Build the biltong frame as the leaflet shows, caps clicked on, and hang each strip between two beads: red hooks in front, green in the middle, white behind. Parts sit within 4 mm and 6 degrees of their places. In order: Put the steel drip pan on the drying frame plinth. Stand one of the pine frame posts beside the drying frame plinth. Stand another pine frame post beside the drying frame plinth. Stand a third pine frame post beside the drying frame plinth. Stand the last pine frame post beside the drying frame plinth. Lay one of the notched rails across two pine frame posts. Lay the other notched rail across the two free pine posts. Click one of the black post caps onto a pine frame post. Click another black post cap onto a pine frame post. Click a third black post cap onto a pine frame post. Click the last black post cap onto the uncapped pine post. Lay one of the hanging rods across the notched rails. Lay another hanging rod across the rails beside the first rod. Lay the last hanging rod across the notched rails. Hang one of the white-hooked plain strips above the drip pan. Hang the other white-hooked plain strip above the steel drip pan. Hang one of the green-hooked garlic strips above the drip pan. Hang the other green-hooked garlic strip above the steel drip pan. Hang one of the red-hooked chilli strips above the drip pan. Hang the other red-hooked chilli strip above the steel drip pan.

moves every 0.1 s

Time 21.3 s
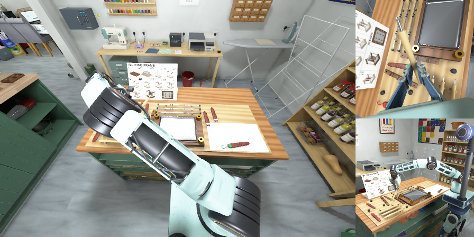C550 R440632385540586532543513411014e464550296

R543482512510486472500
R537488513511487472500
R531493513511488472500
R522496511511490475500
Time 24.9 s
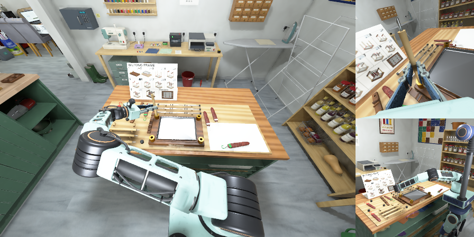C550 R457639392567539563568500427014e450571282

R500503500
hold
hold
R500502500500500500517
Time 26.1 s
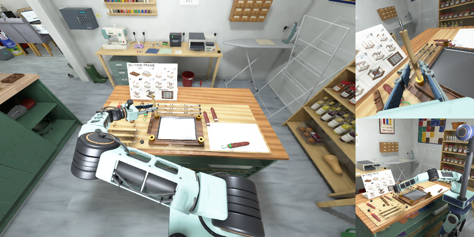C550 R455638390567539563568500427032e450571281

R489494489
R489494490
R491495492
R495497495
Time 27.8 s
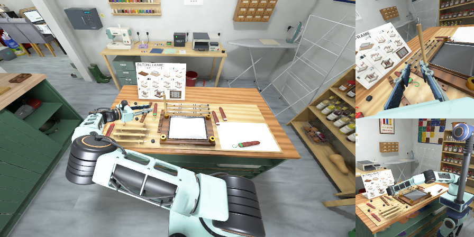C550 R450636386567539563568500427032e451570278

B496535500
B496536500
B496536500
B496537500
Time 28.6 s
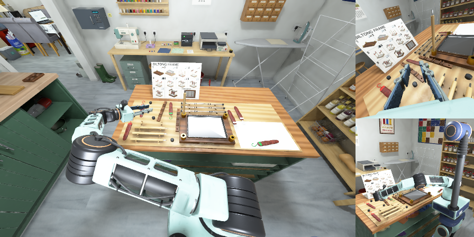C550 R450636386567539563568500427032e451570278

B497530500
B497527500
B497523500
B498519500
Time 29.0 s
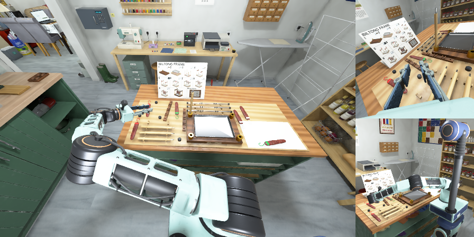C550 R450636386567539563568500427032e450570278

B498515500
B499512500
B499508500
hold
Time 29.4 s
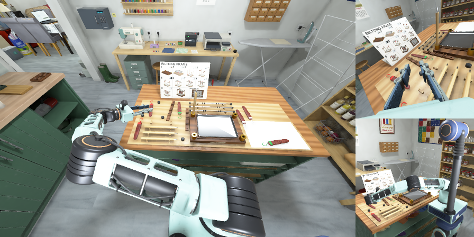C550 R450636386567539563568500427032e450570278

hold
hold
hold
hold
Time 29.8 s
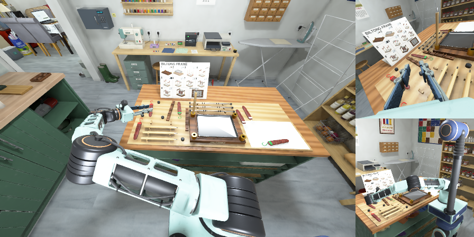C550 R450636386567539563568500427032e449570278

hold
R502501500498500503500
R505503499496500506500
R510505497493500511500
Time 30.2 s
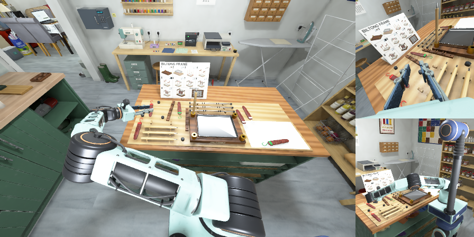C550 R452637385565546561568501427032e450566278

R513508495490501516500
R516510495487503522500
R518512494486505525500
R520511494486507527500
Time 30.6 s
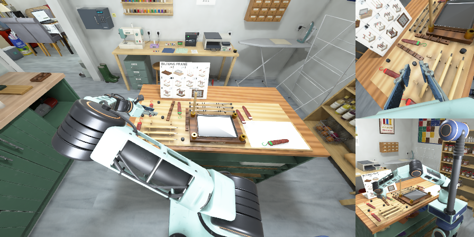C550 R459642383547575546563509422032e459547282

R519511493487509527500
R518511494488511526500
R518512494488512526500
R518512494489512526500
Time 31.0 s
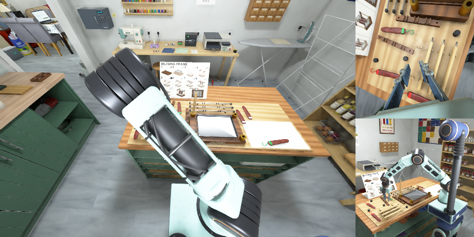C550 R467647380518595526544516411032e478530294

R518513494489513527500
R519514494489513527500
R520515494490513527500
R519515493491512527500e557496530
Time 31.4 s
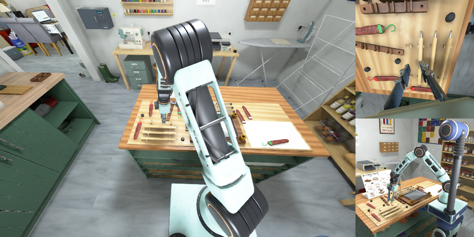C550 R475653378483598511519514403032e501523308

R519516492491511527500e556503530
R517516493491510527500e562510532
R516515494492508527500e567518533
R512512495493506526500e562523529
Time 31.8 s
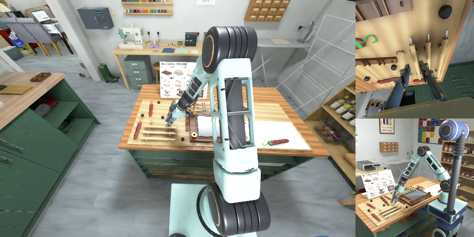C550 R483659375448585505501506400032e527526321

R508509496494504524500e552526524
R504506497496502518500
R502503499498501512500
R500501499499501506500
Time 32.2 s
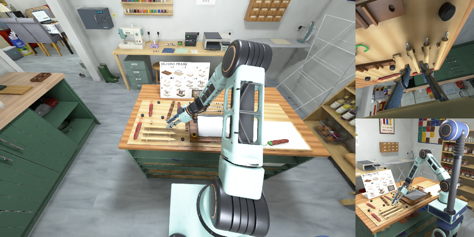C550 R485661374430571503497501400032e544535329

R500501499
hold
hold
hold
R498503501
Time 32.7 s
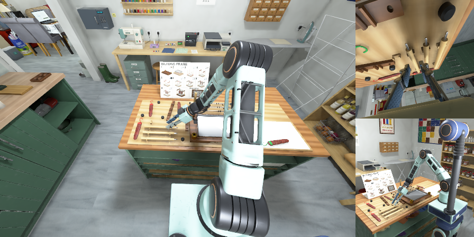C550 R485661374429571503496500400032e545536329

R496506501
R492510502
R489512502
R488513502
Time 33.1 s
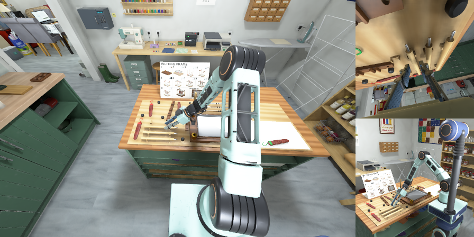C550 R481666375429570503497500400032e544539332

R490511500
R493508500
R496504500
R498501500
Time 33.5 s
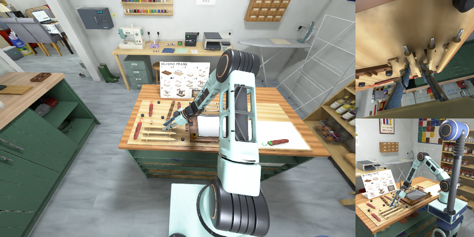C550 R478669375429571503496500400032e543542334

hold
R500500500500500500468
hold
hold
hold
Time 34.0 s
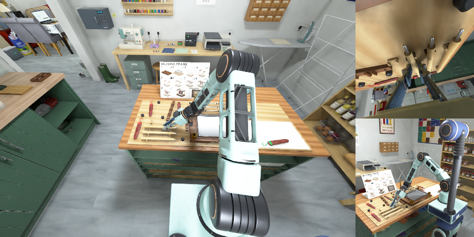C550 R478669375429571503496500400016e543542334

hold
hold
hold
hold
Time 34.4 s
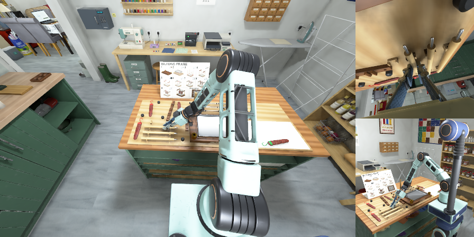C550 R478669375429571503496500400014e543542334

R500496500
R501492500
R508484499500501499500
R516476497501502498500
